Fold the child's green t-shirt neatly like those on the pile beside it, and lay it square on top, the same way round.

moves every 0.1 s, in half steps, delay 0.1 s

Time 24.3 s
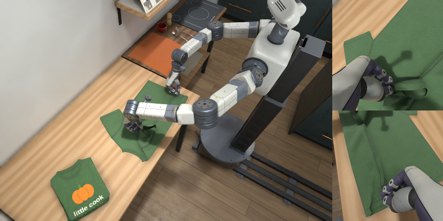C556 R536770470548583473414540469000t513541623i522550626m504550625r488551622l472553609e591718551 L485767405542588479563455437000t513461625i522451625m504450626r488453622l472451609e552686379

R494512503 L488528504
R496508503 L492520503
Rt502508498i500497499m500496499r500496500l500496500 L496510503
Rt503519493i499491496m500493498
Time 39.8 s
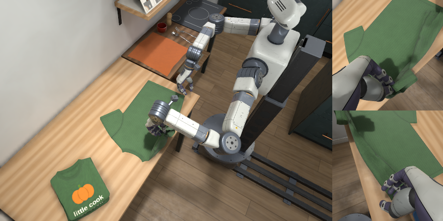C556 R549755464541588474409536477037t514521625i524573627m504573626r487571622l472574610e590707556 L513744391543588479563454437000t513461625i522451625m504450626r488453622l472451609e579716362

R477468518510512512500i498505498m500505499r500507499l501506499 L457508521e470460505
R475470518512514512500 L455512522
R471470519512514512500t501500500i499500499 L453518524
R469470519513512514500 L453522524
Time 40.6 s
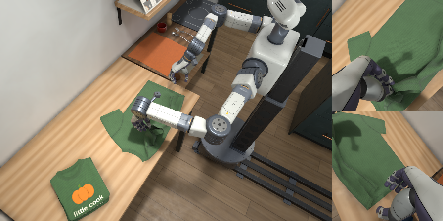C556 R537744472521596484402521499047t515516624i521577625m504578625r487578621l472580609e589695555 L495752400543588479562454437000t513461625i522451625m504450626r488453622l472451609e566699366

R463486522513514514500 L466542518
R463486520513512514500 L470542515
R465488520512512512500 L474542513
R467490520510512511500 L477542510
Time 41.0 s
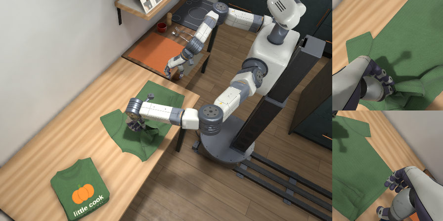C556 R528741478509599492401510511047t515516624i521577625m504578625r487578621l472580609e589689552 L488761403543588479562454437000t513461625i522451625m504450626r488453622l472451609e556689374

R468494517510510511500 L481538509
R470494515510510511500 L485536509e480490524
R476494514508508509500 L489530508e478488524
R482496511505506507500 L491526506e483490521
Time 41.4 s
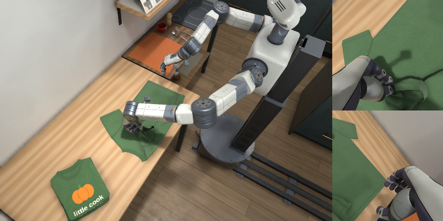C556 R522740481502600498402502518047t515516624i521577625m504578625r487578621l472580609e589686549 L485769405543588479563454437000t513461625i522451625m504450626r488453622l472451609e551686380

R489498508503504506500 L494516503
hold
hold
hold
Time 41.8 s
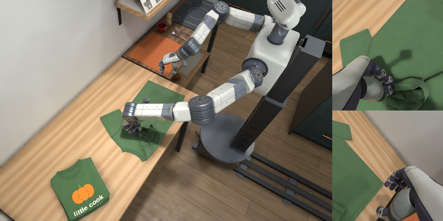C556 R520740482500600500402500520047t515516624i521577625m504578625r487578621l472580609e589686549 L484771406543588479563455437000t513461625i522451625m504450626r488453622l472451609e550686382

hold
R506508489t500505500i500496500m500495500r500496500l500495500
R516518475t500508500m500498500e493526485
R526528463502498500500t500504500m500496500r500496500e493542483
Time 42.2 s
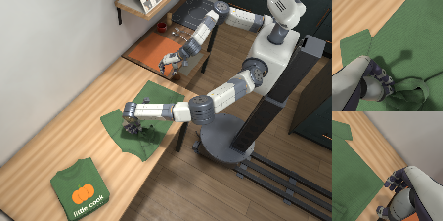C556 R522741480500600500402500520040t515519624i521574625m504575625r487575621l472576609e588688548 L484771406542588479563455437000t513461625i522451625m504450626r488453622l472451609e550686382

R530534459t500508499i500496500
R531542456500498502500t500499500i500499500e494536475
R530546461500498502500e496550476
R523538470e497540482
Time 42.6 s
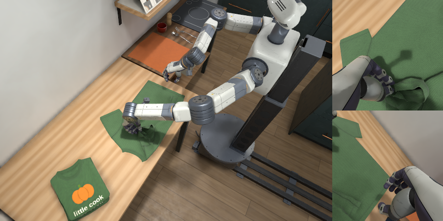C556 R528749471499600500402499518035t515522624i521572625m504573625r487574621l472575609e587697543 L484771406542588479563455437000t513461625i522451625m504450626r488453622l472451609e549685382

R512520486e499522492 Le503510495
hold
hold
hold
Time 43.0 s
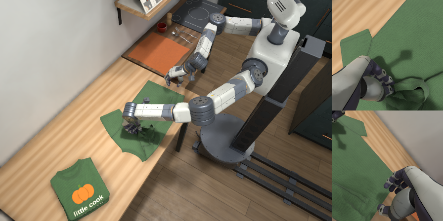C556 R529752470499600500402499518037t515521624i521573625m504573625r487573621l472575609e587700542 L484771406543588479563455437000t513461625i522451625m504450626r488453622l472451609e550687381

hold
hold
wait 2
R501506496500492500500t500497500i500504500m500503500r500503500l500503500
R504514489500484500500
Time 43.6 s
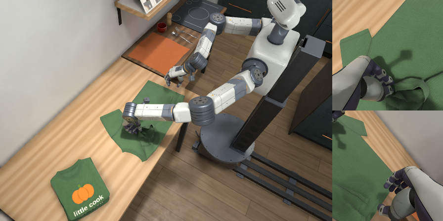C556 R529752470499600500402499518037t515521624i521573625m504573625r487574621l472576609e587700543 L484771406543588479563455437000t513461625i522451625m504450626r488453622l472451609e550687381

R508522485500478500500m500503500e501524506
R507524483500474500500e503540508 Le500494502
R509528480498472500500e503538508
R509530480498470502500e503528508
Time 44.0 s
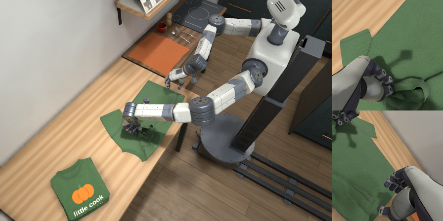C556 R530756467499600500400499504043t515518624i521576625m504576625r487576621l472578609e587704544 L484771405543588479563455437000t513461625i522451625m504450626r488453622l472451609e550687381

R509536482500466502500e506538511
R507536483500464500500e508546509
R506538487500466500500e508538511
R503538491498468500500e508530513
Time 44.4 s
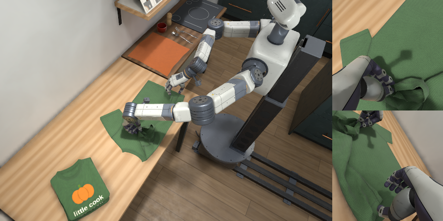C556 R532762463498600500402498480043t515518624i521577625m504576625r487576621l472578609e589712546 L484771406542588479563455437000t513461625i522451625m504450626r488453622l472451609e550686382

R503536493498470500500e510536512
R503532493500474500500e511542506
R501528496500478502500e509532507
R502524498500482502500e507520507
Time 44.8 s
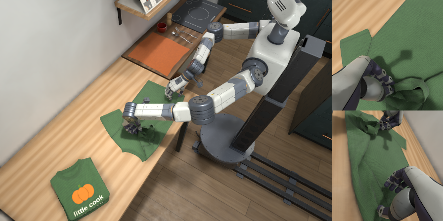C556 R533770461498600499408498460043t515518624i521577625m504576625r487576621l472578609e591719547 L484771406542588479563455437000t513461625i522451625m504450626r488453622l472451609e550686382

R502514500498488500500
hold
hold
hold
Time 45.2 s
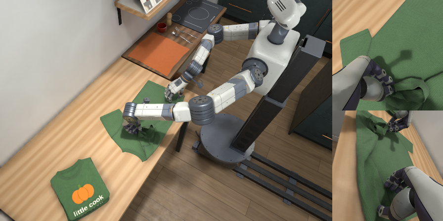C556 R533773461498600498413497452043t515518624i521577625m504576625r487576621l472578609e592722549 L484771406543588479563455437000t513461625i522451625m504450626r488453622l472451609e550686382

hold
R500502500
R500504500
R500506498
hold
R500504500
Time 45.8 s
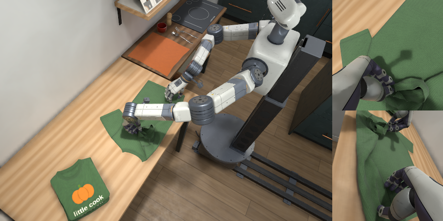C556 R533774461498600498412497452043t515518624i521577625m504576625r487576621l472578609e592722549 L484771406543588479563455437000t513461625i522451625m504450626r488453622l472451609e550686382

hold
R500504500
R500504500
R500504500
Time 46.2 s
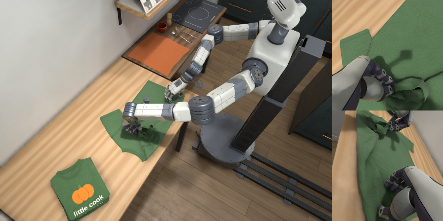C556 R533774461498600498412497452043t515518624i521577625m504576625r487576621l472578609e592722548 L484771406542588479563455437000t513461625i522451625m504450626r488453622l472451609e550686382

R498504500
R498504500
R500504500
hold
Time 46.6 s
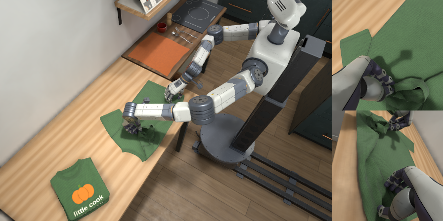C556 R533775461498600498412497452043t515518624i521577625m504576625r487576621l472578609e592723548 L484771406542588479563455437000t513461625i522451625m504450626r488453622l472451609e550686382

hold
Rt500499500
hold
Rt500505500i500495500m500495500r500495500l500494500
R500502500
Ri500495500m500495500l500495500
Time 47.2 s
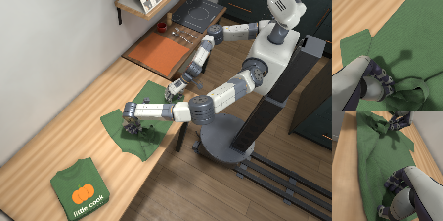C556 R533775461498600498412497452037t515521624i521573625m504573625r487573621l472574609e592723548 L484771406542588479563455437000t513461625i522451625m504450626r488453622l472451609e550686382

Rt500504500i500495500m500495500r500496500l500495500
R500502500t500504500i500495500m500495500r500496500l500495500
Rt500504500i500495500m500495500r500496500l500495500
Rt500505500i500495500m500495500r500496500l500495500
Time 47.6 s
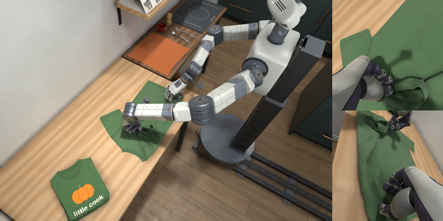C556 R533775461498600498412497452028t515524625i521567625m504567625r487568621l472568609e592723548 L484771406542588479563455437000t513461625i522451625m504450626r488453622l472451609e550686382

Rt500505500i500495500m500495500r500496500l500495500
R498504500t500505500i500495500m500495500r500496500l500495500
Rt500506500i500494500m500495500r500496500l500495500
R500502500t500506500i500494500m500495500r500496500l500495500
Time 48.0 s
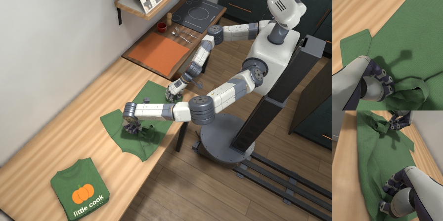C556 R533776461498600498412497452018t515528625i521562626m504561626r487563621l472562609e592723548 L484771406542588479563455437000t513461625i522451625m504450626r488453622l472451609e550686382

Rt500506500i500494500m500494500r500496500l501495500
Rt500507500i500493500m500494500r500496500l501495500
Rt500507499i500493499m500494499r500496500l500495500
Rt500508499i500492499m500494499r500496500l500495500
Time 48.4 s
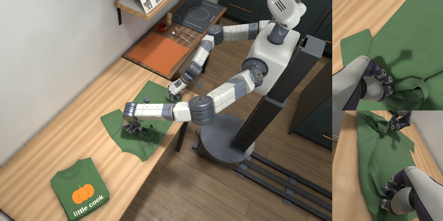C556 R533775461498600498412497452007t515534625i521556626m504555626r487559621l473556609e592723548 L484771406542588479563455437000t513461625i522451625m504450626r488453622l472451609e550686382

Rt500508499i500493498m500494499r500495500l500495500
Ri500493498m500494500r500495500l500495500
R500502500t500505499i499496499m500498500r500493500
Rt502516495i498491497m501495498r500493500
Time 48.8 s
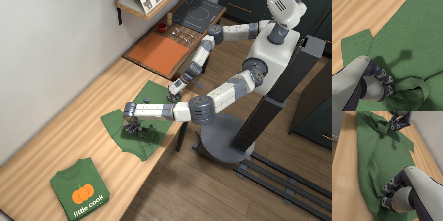C556 R533775461498600498412497452001t515535626i522552626m503551627r487552622l472549609e592723548 L484771406542588479563455437000t513461625i522451625m504450626r488453622l472451609e550686382

Rt503528489i498484494m501492495
Rt504535484i498480491m501490494
R500502500t504535484m501489494
Ri495483492
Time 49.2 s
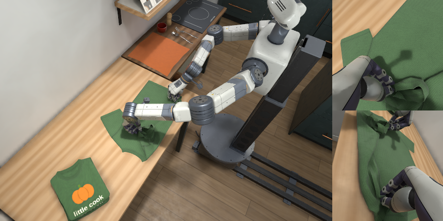C556 R533775461498600498412497452000t514537625i523550626m503551626r487547622l472549609e592723548 L484771406542588479563455437000t513461625i522451625m504450626r488453622l472451609e550686382

Rt505535484i497482491
Ri498481491
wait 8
R498504500
hold
R500502500
hold
hold
hold
hold
R500494500
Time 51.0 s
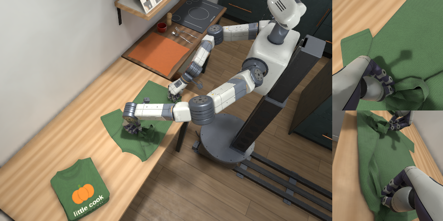C556 R533775460498600498412497452000t513537625i521551626m503551626r487547621l472549609e592723548 L484771406542588479563455437000t513461625i522451625m504450626r488453622l472451609e550686382

R500490502
R503484504
R507480505
R511478506
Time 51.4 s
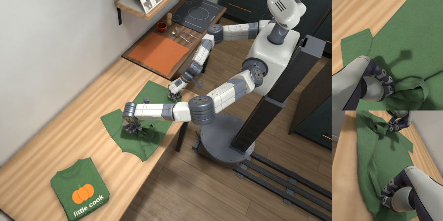C556 R534772461498600498412497452000t513537625i521551626m503551626r487547621l472549609e592721549 L484771406543588479563455437000t513461625i522451625m504450626r488453622l472451609e550686382

R512480508
R512484508
R509488507
R507492503502500500500
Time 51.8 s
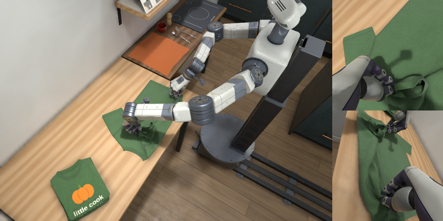C556 R536769463498600498412497452000t513537625i521551626m503551626r487547621l472549609e592720552 L484771406543588479563455437000t513461625i522451625m504450626r488453622l472451609e550686382

hold
hold
hold
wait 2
R504504499
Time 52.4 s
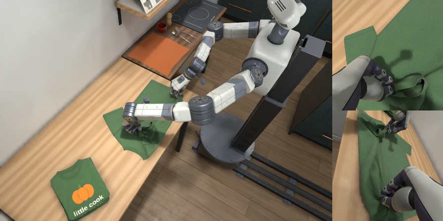C556 R536768463498600499412498452000t513537625i521551626m503551626r487547621l472549609e592719552 L484771406543588479563455437000t513461625i522451625m504450626r488453622l472451609e550686382

R508510501
R512514500
R512516500
R510518500
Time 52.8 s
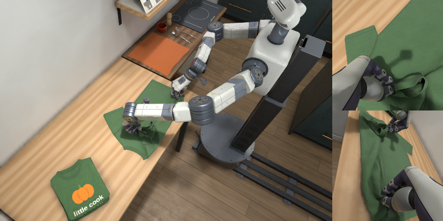C556 R538771463498600499412498452000t513537625i521551626m503551626r487547621l472549609e592720552 L484771406543588479563455437000t513461625i522451625m504450626r488453622l472451609e550686382

R508520499
R506518499e508524501
R504516499e508526497
R502510500e506518499
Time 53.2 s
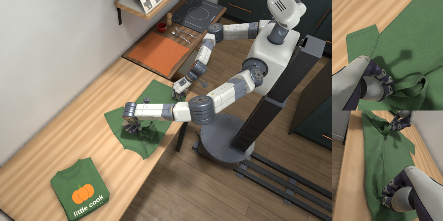C556 R540774462498600499412498452000t513537625i521551626m503551626r487547621l472549609e593723552 L484771406543588479563455437000t513461625i522451625m504450626r488453622l472451609e550686382

hold
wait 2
Rt505530487i498484493m502492496r500503501l500503501
R504500501t503510495i500501499m501506499r499511501l498512502
R507500503t501486500i500520501m501519500r499529502l499523501
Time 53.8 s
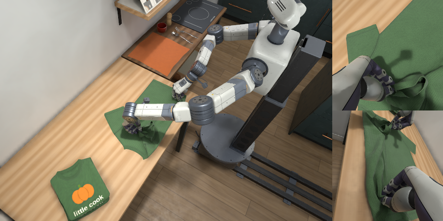C556 R540775462498600499412498452000t514538625i524550626m504552626r487548622l472551610e594725552 L484771406543588479563455437000t513461625i522451625m504450626r488453622l472451609e550686382

R507502503t501477500i498524501m500521500r499526500l500524500
R505502503t500475500i498521499m500517499r501518499l501516499
R505500503t500487499i498513498m500511499r501507498l502508499
R505500503i499506499m500505499r501503499l501505499
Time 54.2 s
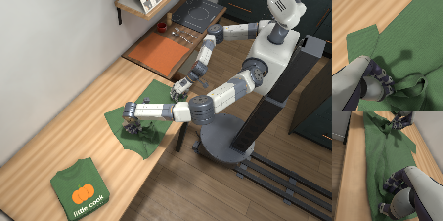C556 R541775463498600499412498452041t515517624i522574626m504574625r487576622l471576610e594725553 L484771406543588479563455437000t513461625i522451625m504450626r488453622l472451609e550686382

R505500503t500499500i500502500l501504499
R505500503
R505500503
R505500503
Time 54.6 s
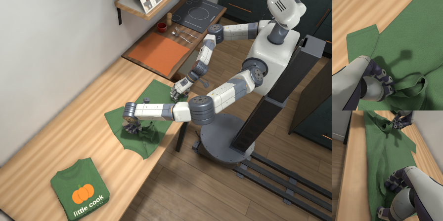C556 R542775463498600499412498452047t515515624i521578625m504578625r487578622l473580609e594725554 L484771406543588479563455437000t513461625i522451625m504450626r488453622l472451609e550686382

R507502503
R507502503
R505502503
R505502503
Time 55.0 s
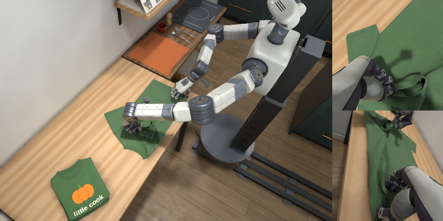C556 R543775464498600499412498452047t515515624i521578625m504578625r487578622l473580609e594726555 L484771406543588479563455437000t513461625i522451625m504450626r488453622l472451609e550686382

R505502503
R504502501
hold
hold
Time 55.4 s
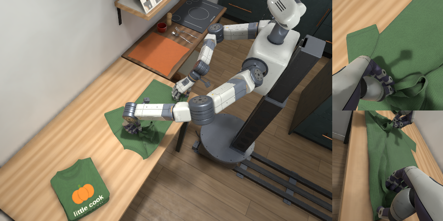C556 R544776465498600499412498452047t515516624i521578625m504578625r487578622l473580609e595726556 L484771406543588479563455437000t513461625i522451625m504450626r488453622l472451609e550686382

hold
R500486500500500498500
R498472502501500496500
R496458503503500493500
R493454505505500491500
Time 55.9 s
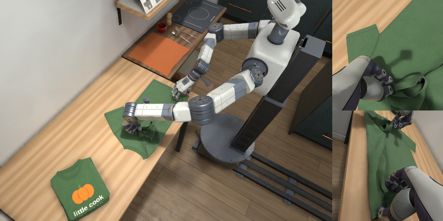C556 R544773465499600499412499452047t515516624i521578625m504578625r487578622l473580609e594724556 L484771406543588479563455437000t513461625i522451625m504450626r488453622l472451609e550686382

R487448508507500491500
R480446513507500491500
R472448517504500489500
R469452519504500489500e487444492
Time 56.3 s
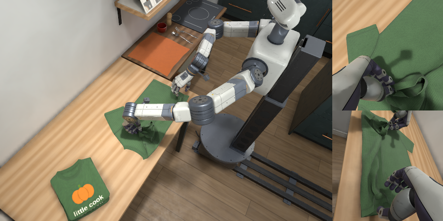C556 R541761467506600504413507452047t515516624i521578625m504578625r487578622l473580609e591714554 L484771406543588479563455437000t513461625i522451625m504450626r488453622l472451609e550686382

R467456520507500491500e489438494
R467458520505500493500e491440493
R471466519503500493500e492452491
R474474516503500493500e497464494
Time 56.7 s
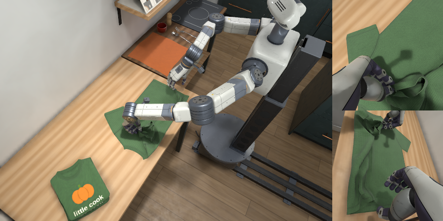C556 R535752471513599507413515452047t515516624i521578625m504578625r487578622l473580609e589702553 L484771406543588479563455437000t513461625i522451625m504450626r488453622l472451609e550686382

R486484511
hold
R500500500
hold
